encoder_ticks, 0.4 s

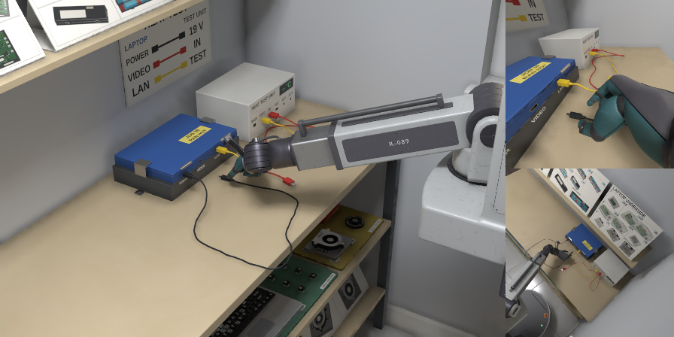R joints -19 73 75 -57 -62 147, 696 69 43, 67 1 -74, 1 -100 0, 16, tips 15 23 122, 16 72 123, 6 36 86, -8 31 78, -18 32 70. Torso joints 692. Base. Camera -300 1497 1074, 47 -72 -51, -84 -54 -2
1826,2881,75,1398,1342,3722,16,15,23,122,16,72,123,6,36,86,-8,31,78,-18,32,70,692,0,0,2048

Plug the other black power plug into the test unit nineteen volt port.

1841,2870,94,1391,1376,3712,12,15,25,122,16,69,123,6,36,87,-9,31,78,-17,33,70,692,0,0,2048
